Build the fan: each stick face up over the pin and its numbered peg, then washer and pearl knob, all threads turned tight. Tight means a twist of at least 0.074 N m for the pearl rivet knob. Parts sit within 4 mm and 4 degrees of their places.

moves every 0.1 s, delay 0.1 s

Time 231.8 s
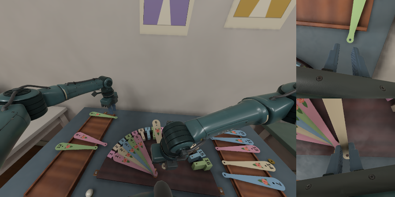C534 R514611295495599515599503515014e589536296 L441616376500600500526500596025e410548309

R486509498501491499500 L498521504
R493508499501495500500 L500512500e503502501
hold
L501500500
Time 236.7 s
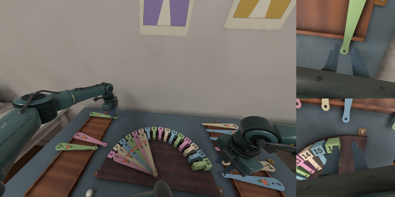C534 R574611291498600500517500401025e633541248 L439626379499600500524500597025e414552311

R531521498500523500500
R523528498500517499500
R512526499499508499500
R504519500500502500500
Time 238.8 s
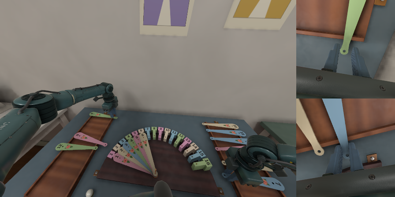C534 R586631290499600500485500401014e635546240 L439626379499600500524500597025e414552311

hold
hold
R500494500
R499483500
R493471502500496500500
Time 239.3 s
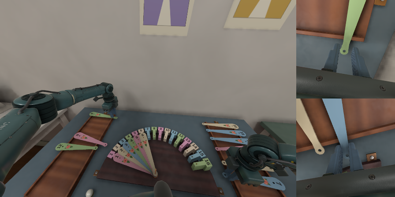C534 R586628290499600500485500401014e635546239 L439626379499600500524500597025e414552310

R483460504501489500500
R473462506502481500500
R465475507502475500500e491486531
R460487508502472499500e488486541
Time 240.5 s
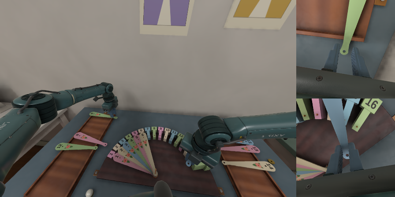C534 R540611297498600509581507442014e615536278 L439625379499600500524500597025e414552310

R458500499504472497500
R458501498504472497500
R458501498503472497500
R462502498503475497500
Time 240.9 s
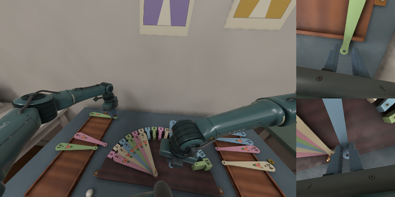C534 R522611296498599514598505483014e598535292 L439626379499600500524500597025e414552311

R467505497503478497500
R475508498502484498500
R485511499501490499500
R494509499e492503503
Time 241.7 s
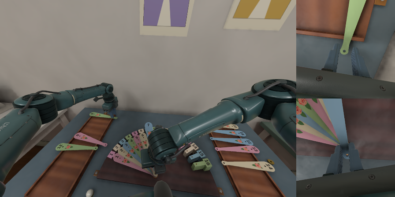C534 R508616295497599517599500515014e580537300 L439626379499600500524500597025e414552311

R500500500 L500502500
R500502499 L500507500
R499504499 L500509500
R499507499 L500508500
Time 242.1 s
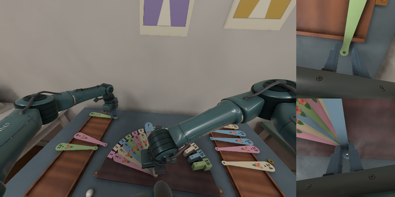C534 R508616295497599517599500515014e580537300 L439628379499600500524500597025e414553311

R500509500 L500508500
R500509499 L500507500
R500506499 L500505500
R500503499
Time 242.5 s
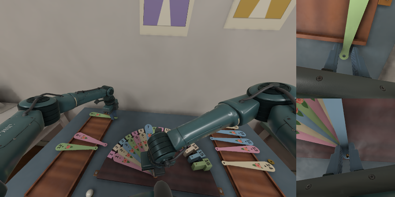C534 R508620295497599517599500515014e579539300 L439631379499600500524500597025e415555311

hold
hold
R500507499495500500500 L500500500
R500513499490500499500
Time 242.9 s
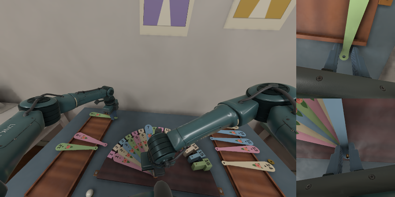C534 R508621295497599516599500515014e579540300 L439631379499600500524500597025e415555311

R500514500489500498500
R500511500491500498500
R500508500494500499500
R500505500496500500500
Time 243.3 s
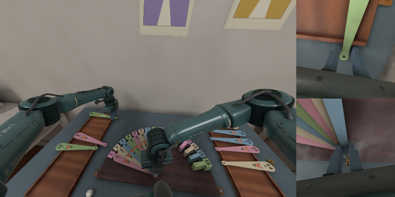C534 R508626295499600501599500515014e579544301 L439631379499600500524500597025e415555311

hold
hold
R500500500500500500511 L500500500500500500475
hold
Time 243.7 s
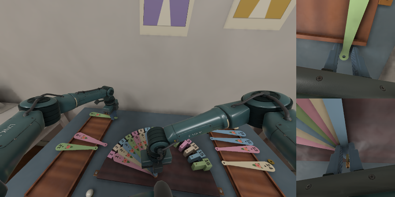C534 R508627295499600499599501515014e579545301 L439631379499600500524500597024e415555311

hold
hold
R500498500
R500490500
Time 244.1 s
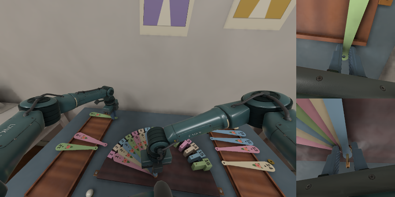C534 R508627295499600499599501515025e579545301 L439631379499600500524500597014e415555311

R502480501500501500500 L500498500
R509469506500505500500 L500490500
R517464513500510500500 L501478499500501500500
R530474523500518500500 L506465492501504500500
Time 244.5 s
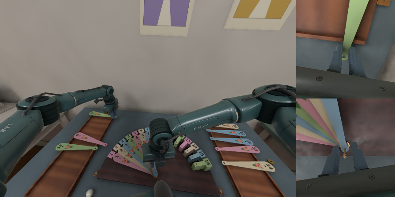C534 R510616297499600499600501509025e582540299 L439628379499600500524500597014e415555311

R541487531500524500500 L513458483501508500500
R547496534500526499500 L524466471502514500500e478479490
R548500535500527499500e532497481 L532479461502519501500e482483489
R547500535500527500500 L536490456502521501500
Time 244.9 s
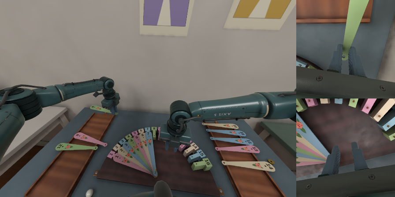C534 R528611310499600499596501473025e597536292 L447613369499600504540497592014e407546307

R546500535500527500500 L538497455502521501500
R546501535500527499500 L539501454502522501500
R546501534500527499500 L539501454502522501500
R546500534500527500500 L538501454502522501500e508497505
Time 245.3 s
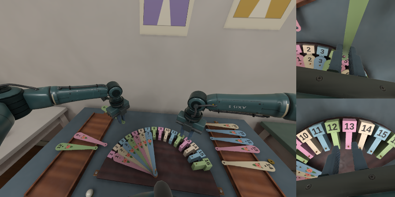C534 R549610326499600499577500436025e608536284 L464611349499600508568495573014e403543305

R547500535501527500500 L538501454502522502500e513495508
R547501535501526499500 L538501455503522502500e520496511
R546501534500527499500 L539500455503522502500
R546500534500527500500 L538499455502522502500
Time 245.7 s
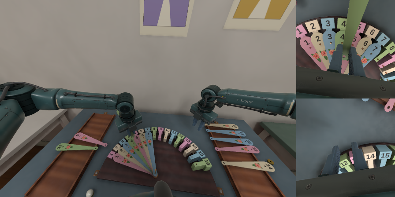C534 R570611342499600500544500410025e612538281 L482612328500599513589494546014e408542308

R545502534501526500500 L538500455502521503500
R544507534501526499500 L538501455503521503500
R541514531500524499500 L537502457503521503500e547497513
R530523523500517499500 L532504463502518503500
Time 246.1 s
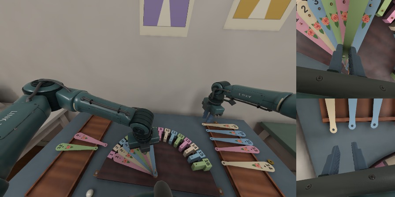C534 R590613357499600500504500400025e609542284 L499612308500599517599497514014e425542315

R517528514501510499500 L525506470501514502500
R507525507501505499500 L516509480500509501500
R501518502 L508511491500504500500
R499510500 L503508497
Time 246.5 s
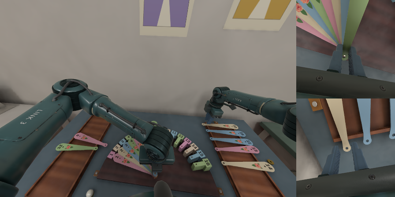C534 R597624363499600501490501400025e602550289 L508616297500598518600500496014e441543317

hold
hold
hold
hold
L500502500
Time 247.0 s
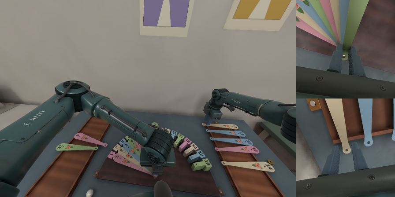C534 R597626363500600501490501400025e602551289 L509617296501598518600500495014e443545317

L500505500501501500500
L500508500
L500509499
L500509499
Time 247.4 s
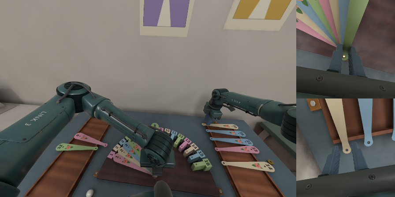C534 R597626363500600501491501400025e602551289 L509619296501598519600500494014e443546317

hold
hold
hold
L500506500494500501500
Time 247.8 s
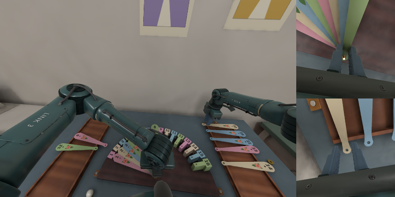C534 R597626363500600501491501400025e602551289 L509621296501598519600500494014e443547317

L500512500490500501500
L500513500490500500500
L500511500491500500500
L500507500493500500500
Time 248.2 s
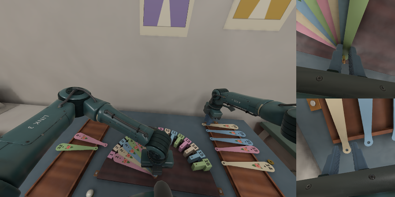C534 R597626363500600501491501400025e602551289 L509625296500600508600500494014e441551317

L500504500496500500500
hold
hold
L499500500500500500500
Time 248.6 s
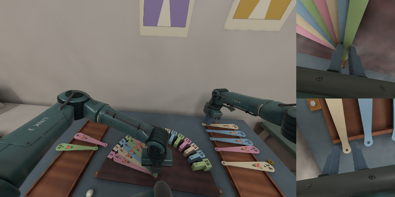C534 R597626363500600501491501400025e602551289 L509628296500600501600500494014e440553317

hold
L500500500500500500511
hold
hold
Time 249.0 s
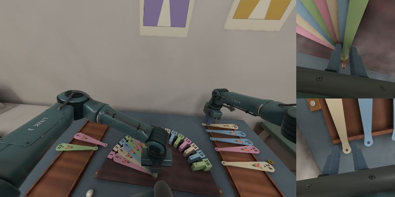C534 R597626363500600501491501400025e602551289 L509628296500600501600500494022e439553317

hold
L500499500
L500491500
L498480501500499500500
L491470504500495500500e488480500
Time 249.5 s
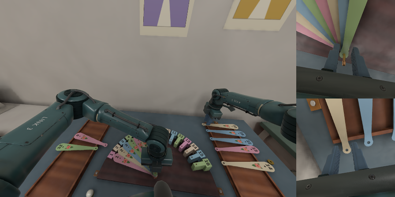C534 R597626363500600501491501400025e602551289 L508625296500600501600500495025e439552317

L481465509500490500500e476476498
Re500499500 L466475515500483500500e460483493
L454488520500476500500e449493487
L450496522500473500500e445497482
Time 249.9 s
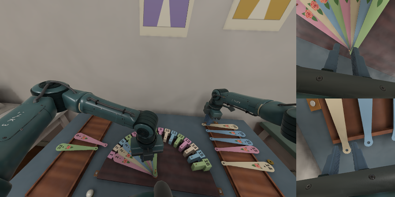C534 R597626363500600501491501400025e602550290 L497613301500600501599500515025e428544316

L450499523500473500500e448496478
Re501502498 L450501522499474500500
L450501522499474501500
L449500523500473501500
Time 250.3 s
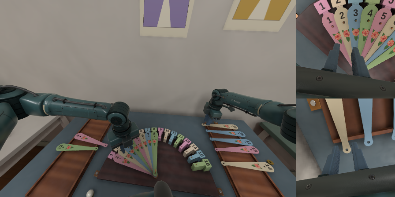C534 R597626363500600501491501400025e602550290 L475612311500600500584500554025e404543306

L450500523501473500500
L450502522500474500500e469500469
L451506522500474500500e476500472
L455517521500476500500e482504478
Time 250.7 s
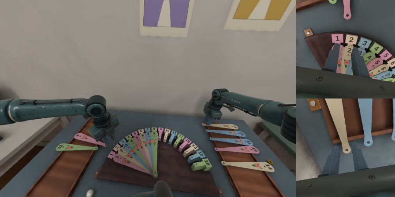C534 R597626363500600501491501400025e602551289 L452613322500600500556500583025e387544292

L462527518500480500500
L478534510500488501500
L492535504500495501500
L499527501
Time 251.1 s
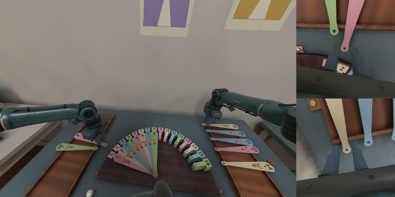C534 R597626363500600501491501400025e602551289 L439625328500600500533500594025e382547285

L501518500
L501509500
hold
hold
